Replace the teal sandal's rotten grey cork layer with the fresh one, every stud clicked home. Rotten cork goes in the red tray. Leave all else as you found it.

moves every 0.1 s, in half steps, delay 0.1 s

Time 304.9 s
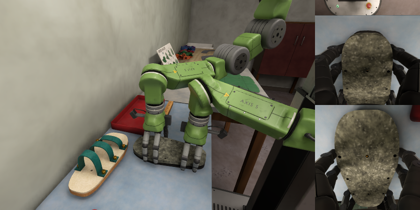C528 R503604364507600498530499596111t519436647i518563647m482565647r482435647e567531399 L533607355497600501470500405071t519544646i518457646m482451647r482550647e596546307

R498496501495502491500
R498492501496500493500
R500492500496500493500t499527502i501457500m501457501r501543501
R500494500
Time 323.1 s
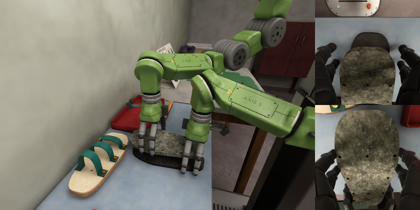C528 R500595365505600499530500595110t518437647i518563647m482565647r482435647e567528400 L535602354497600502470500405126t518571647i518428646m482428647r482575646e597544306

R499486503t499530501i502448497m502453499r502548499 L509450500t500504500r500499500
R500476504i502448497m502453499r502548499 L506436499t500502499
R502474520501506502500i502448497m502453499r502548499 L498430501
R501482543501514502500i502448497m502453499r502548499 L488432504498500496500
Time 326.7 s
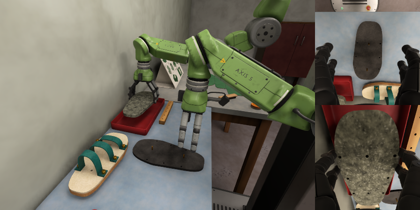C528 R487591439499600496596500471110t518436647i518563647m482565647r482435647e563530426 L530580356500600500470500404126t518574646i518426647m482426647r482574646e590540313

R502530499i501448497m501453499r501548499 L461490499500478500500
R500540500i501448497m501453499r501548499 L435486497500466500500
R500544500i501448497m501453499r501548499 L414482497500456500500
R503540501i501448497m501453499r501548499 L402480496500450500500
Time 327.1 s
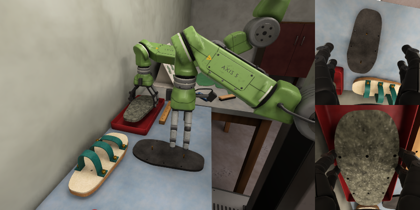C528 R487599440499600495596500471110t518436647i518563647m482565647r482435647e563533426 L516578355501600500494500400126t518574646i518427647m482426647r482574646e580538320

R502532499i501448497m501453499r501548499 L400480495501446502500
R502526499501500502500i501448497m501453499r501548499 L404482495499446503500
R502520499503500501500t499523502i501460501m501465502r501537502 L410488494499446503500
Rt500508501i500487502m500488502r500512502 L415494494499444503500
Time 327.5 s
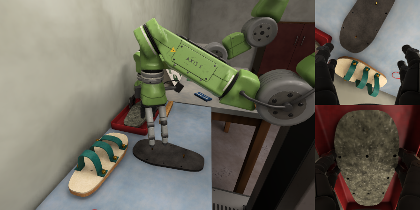C528 R487606440499600496596500471111t518436647i518563647m482565647r482435647e563534426 L495575354501600500534500406126t518574646i518427647m482426647r482574646e563534327

R502500499t500499500i500501500m500501500r500499500 L420498495499444503500
Rt500499500i500501500m500501500r500499500 L426502494501444502500
Rt500499500i500501500m500501500r500499500 L431506494501446502500
R503496501t500498501i500501501m500502501r500499501 L433508493499446503500
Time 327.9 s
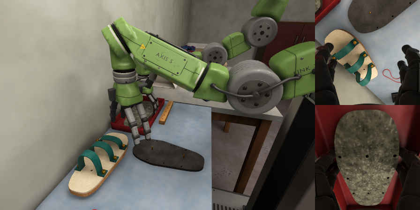C528 R487606439499600497596500471116t518434647i518565647m482567647r482432647e563534426 L478575353501600500569499428126t518574646i518427647m482426647r482574646e549530331

R503488501t500497501i500502501m500503501r500498501 L434508495499446503500
R504474498502500499500t500498500 L436508496499448503500
R504456498t500496500i500503500m500502500r500498500 L441508496501450502500
R502434495502500499500t500495499i500506499m500503499r500497499 L452506496501460502500
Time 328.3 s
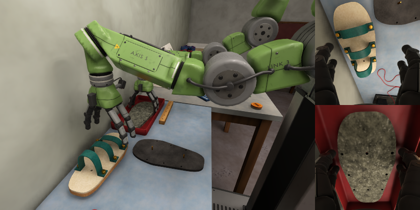C528 R487601439499600498596500471122t518430647i518568648m482571648r482429647e563533426 L463577352501600500592499460126t518574646i518427647m482426647r482574646e537526333

R499418489504500498500r500497499 L469504497499472503500
R497410481 L486502499499486503500
R495412478502500499500
R496428480502500499500m500501500r500499500
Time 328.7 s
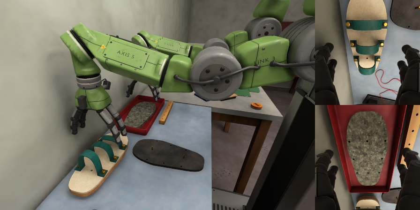C528 R486582436499600500596501470126t518426647i518574647m482573647r482427647e562528424 L459578351501600500596499473126t518574646i518427647m482426647r482574646e533525333

R498450483
R500474491
hold
hold
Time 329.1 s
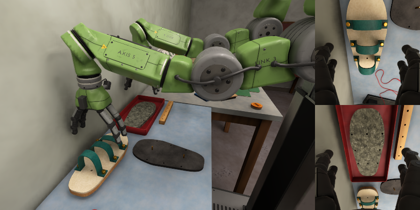C528 R485576434500600500596500470126t518426647i518574647m482574647r482426647e561525423 L459578351500600500596500472126t518574646i518427647m482426647r482574646e533525333

hold
L502498499
hold
hold
R503498501
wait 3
L502514499
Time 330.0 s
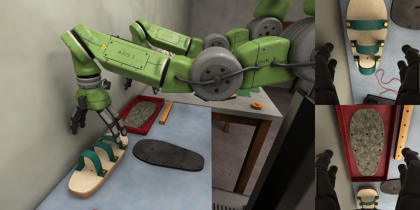C528 R485576434500600500596500471126t518426647i518574647m482574647r482426647e561525423 L459578351500600500596500472126t518574646i518427647m482426647r482574646e533525333

L501534497500498500500
L500552496
L500560496501498502500
L500558496501498502500
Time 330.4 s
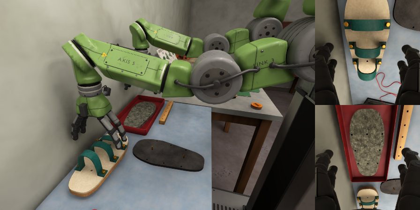C528 R485576434500600500596500471126t518426647i518574647m482574647r482426647e561525423 L458587351501600500596499473126t518574646i518427647m482426647r482574646e533528333

L503550496
L504544498
L502540499
L502536499
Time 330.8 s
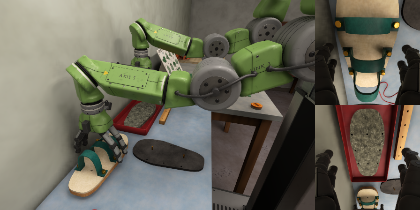C528 R485576434500600500596500471126t518426647i518574647m482574647r482426647e561525423 L458598350500600500597500474126t518574646i518427647m482426647r482574646e533531332

L502534499
L502520499
hold
hold
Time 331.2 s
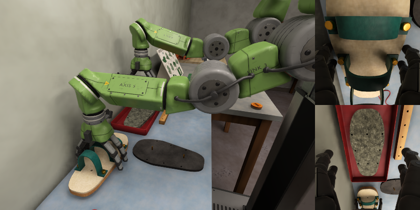C528 R485576434500600500596500471126t518426647i518574647m482574647r482426647e561525423 L458604350500600500597500474126t518574646i518427647m482426647r482574646e533532332

Lt500496500i500503500m500503500r500497500
L503498501500498500500t500494500i500505500m500505500r500495500
Lt500495500i500505500r500495500
Lt500496500i500504500m500504500r500495500
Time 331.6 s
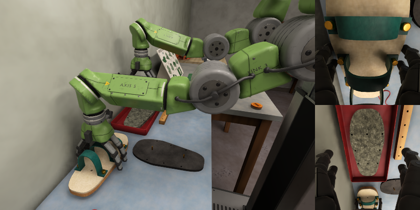C528 R485576434500600500596500471126t518426647i518574647m482574647r482426647e561525423 L458604350500600500597500475122t518569646i518431647m482431647r482570647e533532332

Lt500497500i500504500m500504500r500495500
Lt500497500i500504500m500504500r500495500
Lt500502500i500499500m500504500r500495500
Li500499500m500504500r500496500
Lm500504500r500496500
Lm500504499r500501500
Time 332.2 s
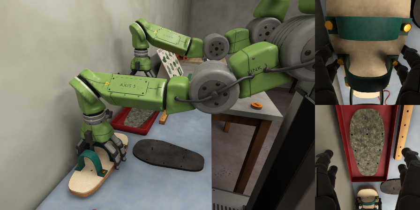C528 R485576434500600500596500471126t518426647i518574647m482574647r482426647e561525423 L458604350500600500597500475120t518569646i518433646m482439647r482561647e533532332

Lt500496501i500502501m500501500r500498500
Lt500489502i500514503m500511502r500487502
Lt500481502i500526503m500523502r500474501
Lt500478502i500533502m500531500r500468500
Lm500531500
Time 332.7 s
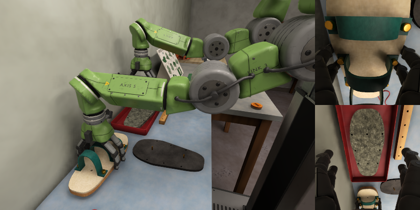C528 R485576434500600500596500471126t518426647i518574647m482574647r482426647e561525423 L458604350500600500597500475113t518564647i518435647m482441647r482559647e533532332

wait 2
L502484499
L502468499
L504452500500498500500
R504498500 L513446502500492500500
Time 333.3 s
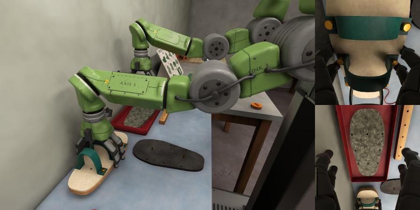C528 R485576434500600500596500471126t518426647i518574647m482574647r482426647e561525423 L458600350500600500597500475113t518564647i518435647m482441647r482559647e534531332

L533460507500476500500
L551480511500462500500
L563494511500452500500
L567496511500448500500
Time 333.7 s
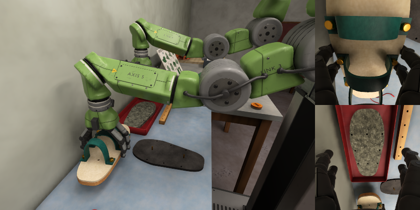C528 R485576434500600500596500471126t518426647i518574647m482574647r482426647e561525423 L466593352499600500600501496113t518564647i518435647m482441647r482559647e543532331

L570498512499446498500
L569498515499446498500
L568498513502448499500
L568498513502446499500
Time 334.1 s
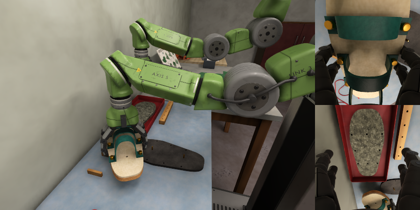C528 R485576434500600500596500471126t518426647i518574647m482574647r482426647e561525423 L481593354499600500593501536113t518564647i518435647m482441647r482559647e556533329

L568498513499446498500
L570498512499446498500
L570498512502446499500
L568498513502448499500
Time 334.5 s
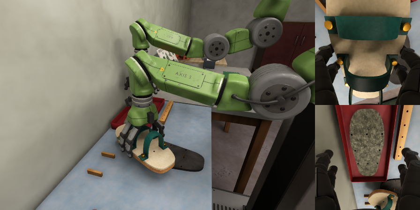C528 R485576434500600500596500471126t518426647i518574647m482574647r482426647e561525423 L496593357500600500571500570113t518564647i518435647m482441647r482559647e569532326

L566498512499450498500
L560498511499454498500
L548506508502462499500
L535518506502474499500
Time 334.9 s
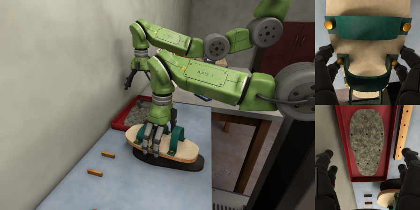C528 R485576434500600500596500471126t518426647i518574647m482574647r482426647e561525423 L509593360500600500542500591113t518564647i518435647m482441647r482559647e577530322

L522528504500486500500
L514532501
L507520501
hold
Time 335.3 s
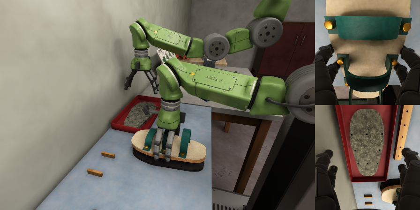C528 R485576434500600500596500471126t518426647i518574647m482574647r482426647e561525423 L513600360500600500533500595113t518564647i518435647m482441647r482559647e579531321

L502498499
hold
L502498499
L502502499
L504506498
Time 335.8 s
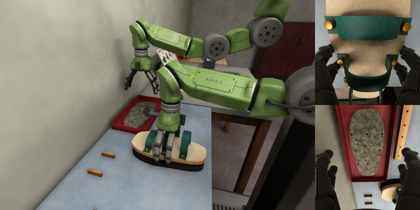C528 R485576434500600500596500471126t518426647i518574647m482574647r482426647e561525423 L513600360500600500533500594113t518564647i518435647m482441647r482559647e579531321

L504508500
L503508501
L502506499
L502510499
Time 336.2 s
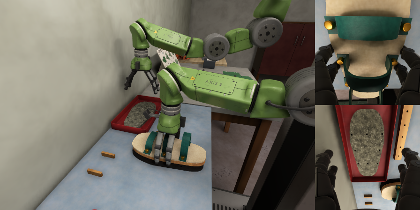C528 R485576434500600500596500471126t518426647i518574647m482574647r482426647e561525423 L513602360500600500533500594113t518564647i518435647m482441647r482559647e579532321

L504512498
L504512498
L504510498
L502508499
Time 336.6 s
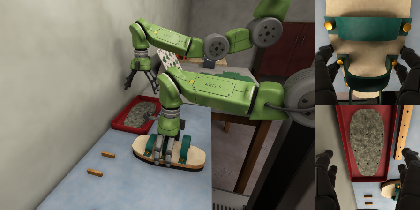C528 R485576434500600500596500471126t518426647i518574647m482574647r482426647e561525423 L513605360500600500533500594113t518564647i518435647m482441647r482559647e579532321

L502508499
L503508501
hold
hold
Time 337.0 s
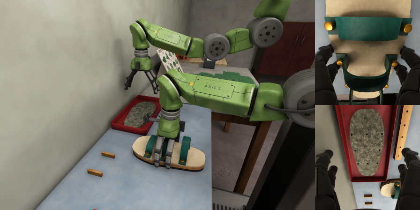C528 R485575434500600500596500471126t518426647i518574647m482574647r482426647e561525423 L513606360500600500533500594113t518564647i518435647m482441647r482559647e579533321

L500498500
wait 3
L502498499
hold
hold
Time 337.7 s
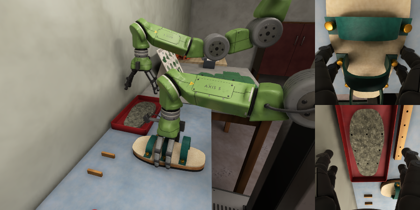C528 R485576434500600500596500471126t518426647i518574647m482574647r482426647e561525423 L513606360500600500533500594113t518564647i518435647m482441647r482559647e579533321

hold
Lt500481503i500530503m500529501r500470501
Lt500491502i500514503m500514502r500486502
Lt500500499i500500501m500500501r500501500
Lt500501500i500499500m500499500
Lt500501500i500499500m500499500r500501500
Lt500501501i500499500m500498500r500501500
Lt500502500i500497500m500497500r500503500
Lt500507500i500494500m500490500r500511500
Lt500506500m500491500
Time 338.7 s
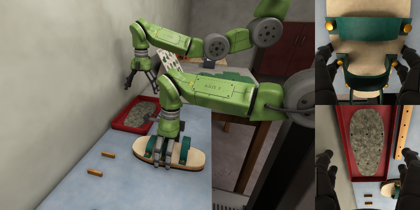C528 R485576434500600500596500471126t518426647i518574647m482574647r482426647e561525423 L513606360500600500533500594125t518570647i518429647m482433647r482566647e579533321

Lt500503500
Lm500498500
L503498501i500501500
L503494501
L503484501500502500500
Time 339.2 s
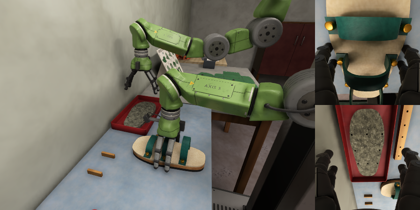C528 R485576434500600500596500471126t518426647i518574647m482574647r482426647e561525423 L513605360500600500533500594126t518573647i518428647m482427647r482573647e579533321

L504476500
L498468501
L488464504t500499500r500499500
L477468508t500494500i500505500m500505500r500494500
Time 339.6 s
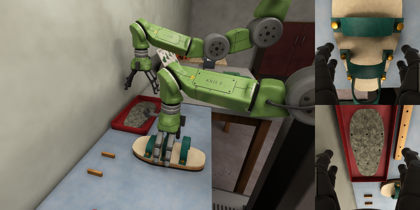C528 R485576434500600500596500471126t518426647i518574647m482574647r482426647e561525423 L512599361500600500534500594126t518573647i518428647m482427647r482573647e578531321

L467480511t500488500i500511500m500511500r500488500
L465490512t500489500i500511500m500511500r500489500
L469496510t500492499i500510499m500510499r500489499
L479498507t500494500i500510500m500510500r500490500
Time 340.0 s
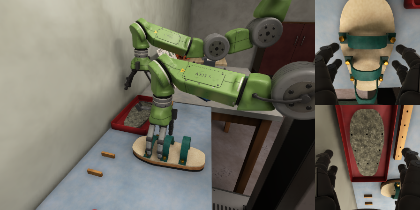C528 R485576434500600500596500471126t518426647i518574647m482574647r482426647e561525423 L505596363500600500534500594103t518560647i518441647m482440647r482559647e572530325

Lt500495500i500503500m500504500r500495500
Lt500494500i500504500m500504500r500497500
Lt500503500i500504500m500504500r500495500
Lt500496501i500515500m500515500r500485500
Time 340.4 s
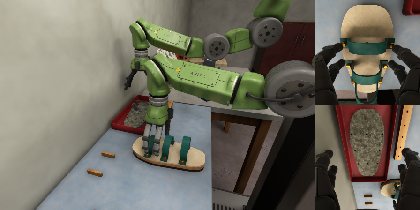C528 R485576434500600500596500471126t518426647i518574647m482574647r482426647e561525423 L504596364500600500534500594092t518555647i518447647m482447647r482552647e571530325

Lt500498500i500501500m500502500r500499500
Li500496500m500496500r500506500
Lt500505500i500488500m500488500r500513500
hold
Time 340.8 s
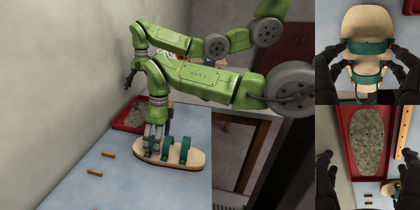C528 R485576434500600500596500471126t518426647i518574647m482574647r482426647e561525423 L504596364500600500534500594091t518554647i518447647m482447647r482553647e571530325

Lt500504500
Li500498499m500498499
hold
hold
hold
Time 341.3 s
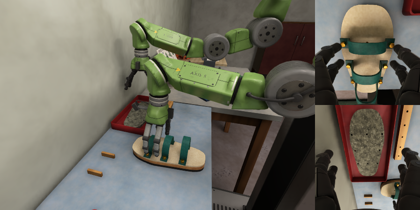C528 R485576434500600500596500471126t518426647i518574647m482574647r482426647e561525423 L504596364500600500534500594099t518557647i518442646m482442646r482557647e571530325

Lt500498500i500501500m500501500
Lt500494500i500506500m500506500r500496500
hold
Lt500497500r500496500
Lt500503500r500499500
Lt500497500i500509500m500510500r500491500
Lt500500499i500501500m500501500r500498500
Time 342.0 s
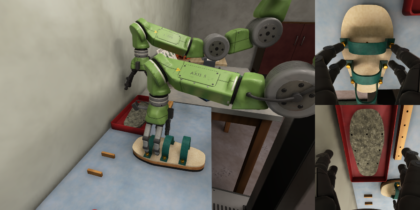C528 R485576434500600500596500471126t518426647i518574647m482574647r482426647e561525423 L504596364500600500534500594090t518554647i518448646m482448646r482553647e571530325

Lt500496500i500505501m500505501r500494500
Lt500501500i500496500m500496500r500503500
Li500497500
Lt500501500
hold
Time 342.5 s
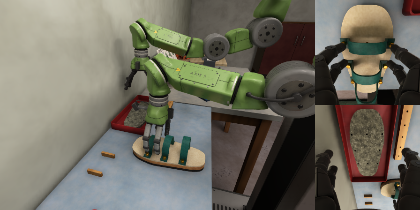C528 R485576434500600500596500471126t518426647i518574647m482574647r482426647e561525423 L504596364500600500534500594087t518552647i518449647m482449647r482551647e571530325

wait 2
L503502501
L503504501
L503510501496500502500
L501514502495500503500
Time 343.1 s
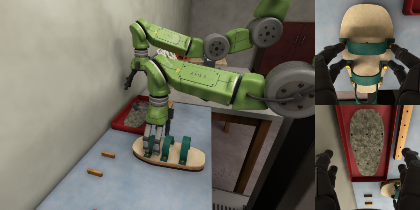C528 R485576434500600500596500471126t518426647i518574647m482574647r482426647e561525423 L504597364500600500534500594087t518552647i518449647m482449646r482552647e571530326

L502518499490500503500
L504524498488500504500
L504528498488500502500
L504532495488498499500t501500501
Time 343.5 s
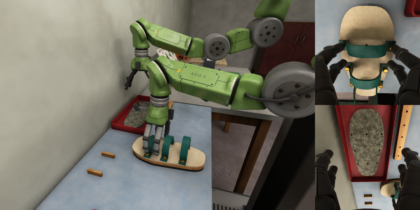C528 R486575434499600500596500471126t518426647i518574647m482574647r482426647e561525423 L504598365496600495534506594087t518551646i518448647m482449646r482552647e570531326

L505534493
L507532492494498497500
L505530488504498491500t502502502
L504528486516498487500
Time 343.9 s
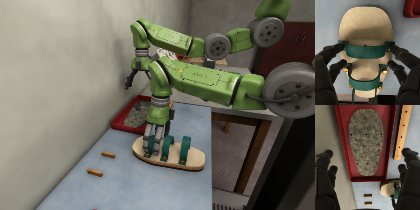C528 R486575434499600500596501471126t518426647i518574647m482574647r482426647e561525423 L504599365495600497534505594087t518550646i518447646m482449646r482552647e571531326

L503530489517498486500t502502501
L507532492517500486500i500500503
L505532493514500488500i500500504
L506532494507500492500t499499500i500499505
